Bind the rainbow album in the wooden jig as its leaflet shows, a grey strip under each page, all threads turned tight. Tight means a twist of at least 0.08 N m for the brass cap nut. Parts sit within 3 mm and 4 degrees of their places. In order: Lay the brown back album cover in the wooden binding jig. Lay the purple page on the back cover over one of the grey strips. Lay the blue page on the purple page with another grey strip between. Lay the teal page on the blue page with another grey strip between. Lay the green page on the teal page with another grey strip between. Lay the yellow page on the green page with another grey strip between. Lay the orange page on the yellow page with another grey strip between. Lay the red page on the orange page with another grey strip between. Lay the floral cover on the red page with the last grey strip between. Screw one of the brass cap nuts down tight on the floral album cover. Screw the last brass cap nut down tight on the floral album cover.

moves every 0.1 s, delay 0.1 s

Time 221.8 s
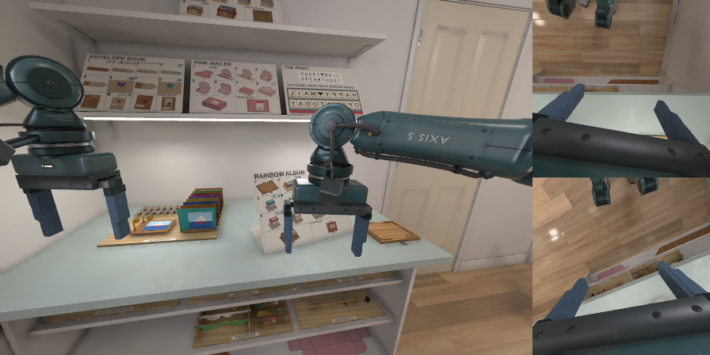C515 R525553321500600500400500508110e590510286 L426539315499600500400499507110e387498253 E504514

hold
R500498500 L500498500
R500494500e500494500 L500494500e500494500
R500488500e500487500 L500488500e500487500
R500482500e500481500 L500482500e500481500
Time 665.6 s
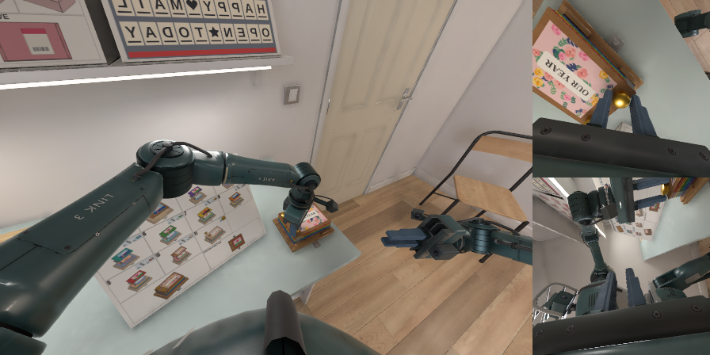C539 R567590307400499497499600500016e632547249 L524624338500600500466500406029e456546315 E504539

L500500500501444501500
L500500500501444501500
L500500500500444501500
L500500500500443501500
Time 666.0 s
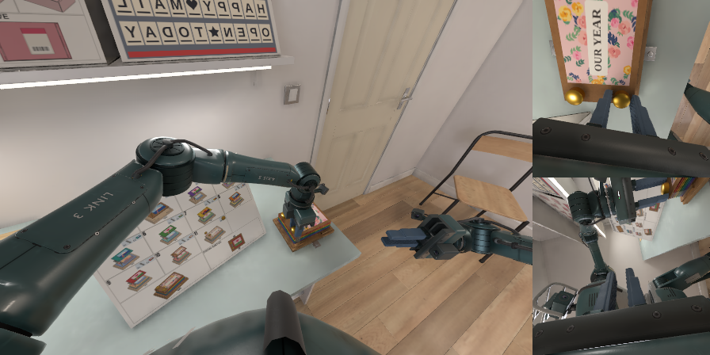C539 R567590307400499497499600500016e632547249 L524624338500600500546500411029e456545315 E504539

L500500500501444501500
L500500500501444502500
L500500500500444501500
L500500500500443501500
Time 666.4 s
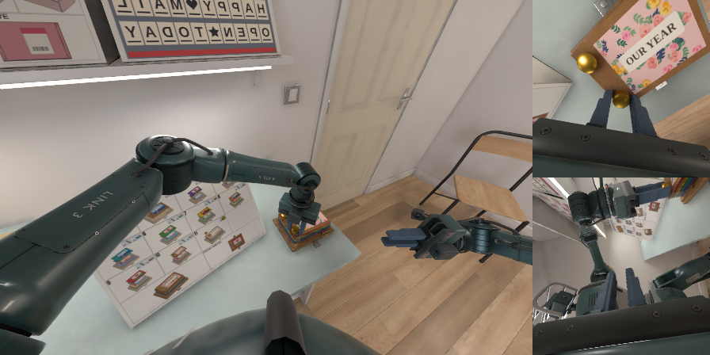C539 R567590307400499497499600500016e632547249 L524624338500600500597500474029e456544315 E504539

L500500500501443501500e503494500
L500500500501443501500
L500500500501444501500
L500500500500444501500
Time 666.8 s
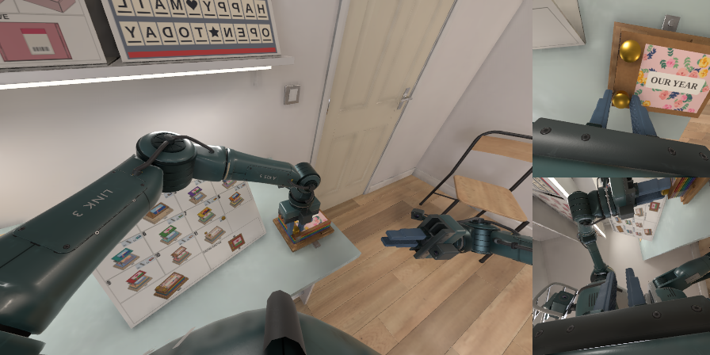C539 R567591307400499497499600500016e632547249 L524624338500600500589500545029e457543315 E504539

L500500500500444501500
L500500500500443502500
L500500500500447501500
L500500500500467501500
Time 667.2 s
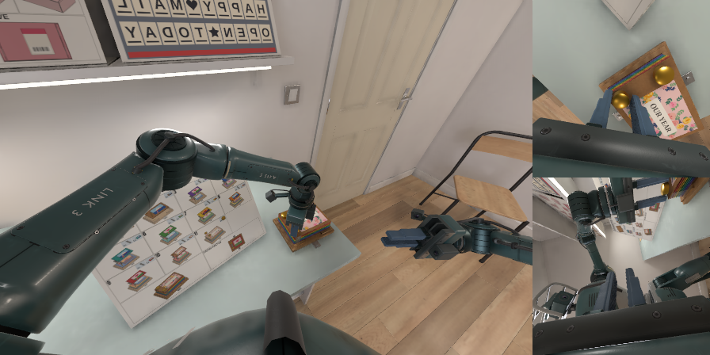C539 R567591307400499497499600500016e632547249 L524624338500600500517500598029e458541315 E504539

L499500500500488500500
L500500500500498500500
L500500500500500500489
hold
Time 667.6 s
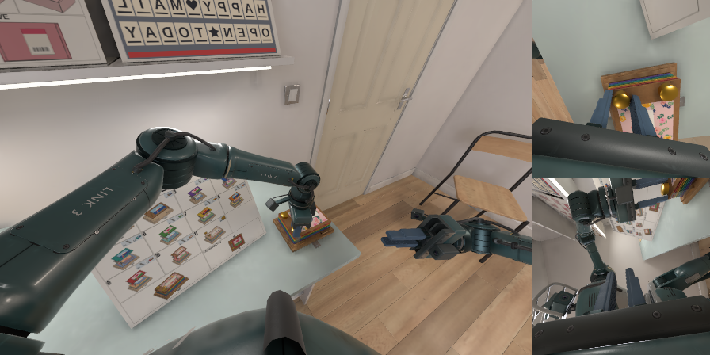C539 R567591307400499497499600500016e632547249 L524624338500600500498500600029e458541315 E504539

L500500500
hold
L500500500500500500492
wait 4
L501500500
hold
hold
hold
L501500500500523499500
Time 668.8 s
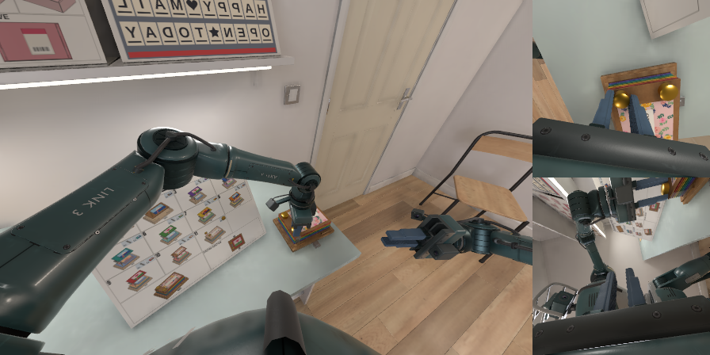C539 R567591307400499497499600500016e632547249 L524624338500600500498500600024e458541315 E504539

L501500500500546499500
L500500500500555499500
L500500500499556499500
L500500500499557499500
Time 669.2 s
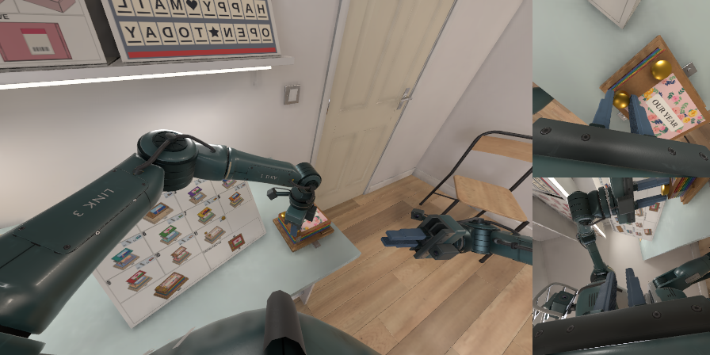C539 R567591307400499497499600500016e632547249 L524624338500600500557500582024e458542315 E504539

L500500500499557499500
L500500500499556499500
L500500500499556498500
L500500501499556498500
